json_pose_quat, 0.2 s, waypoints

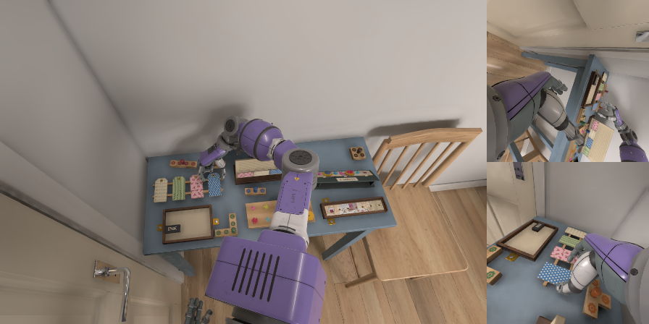R 325 -521 48, -16 34 -93, 91 42 0, 35, tips 15 13 125, 15 81 125, 6 44 74, -10 40 66. L 211 -111 64, 1 -99 14, -58 11 81, 96, tips 15 12 123, 21 -106 124, 4 -106 125, -13 -107 122. Base. Camera 89 -126 979, 14 -46 -88, -96 -29 0
{"right": {"position": [0.325, -0.521, 0.048], "rotation": [0.159, -0.529, -0.827, -0.102], "gripper": 0.035, "thumb": [0.015, 0.013, 0.125], "index": [0.015, 0.081, 0.125], "middle": [0.006, 0.044, 0.074], "ring": [-0.010, 0.040, 0.066]}, "left": {"position": [0.211, -0.111, 0.064], "rotation": [0.720, 0.625, -0.195, 0.230], "gripper": 0.096, "thumb": [0.015, 0.012, 0.123], "index": [0.021, -0.106, 0.124], "middle": [0.004, -0.106, 0.125], "ring": [-0.013, -0.107, 0.122]}, "base": [0.000, 0.000, 0.000]}

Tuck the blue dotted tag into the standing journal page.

{"right": {"position": [0.324, -0.520, 0.036], "gripper": 0.028, "thumb": [0.015, 0.018, 0.125], "index": [0.015, 0.076, 0.125], "middle": [0.006, 0.044, 0.075], "ring": [-0.009, 0.040, 0.066]}, "left": {"rotation": [0.718, 0.627, -0.194, 0.230]}, "base": [0.000, 0.000, -0.001]}
